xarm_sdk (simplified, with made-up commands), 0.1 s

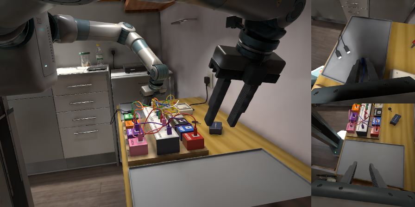R 561 -374 211, -18 39 -90, 98 4 -18, 46. L 487 381 23, -22 50 -84, 91 40 0, 22. Base. Camera 334 -862 400, 16 95 -26, 98 -18 -6
right.set_servo_cartesian([560.8, -374.2, 210.7, -168.8, -23.2, 87.9])
right.set_gripper_position(307)
left.set_servo_cartesian([487.0, 380.7, 22.8, 180.0, -33.3, 113.8])
left.set_gripper_position(147)
base.move(0.0, 0.0, 0.0)

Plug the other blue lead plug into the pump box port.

right.set_servo_cartesian([560.9, -374.3, 210.6, -168.8, -23.1, 87.8])
left.set_servo_cartesian([487.2, 380.9, 22.4, 180.0, -33.4, 113.8])
left.set_gripper_position(1)
base.move(0.0, -0.1, 0.0)
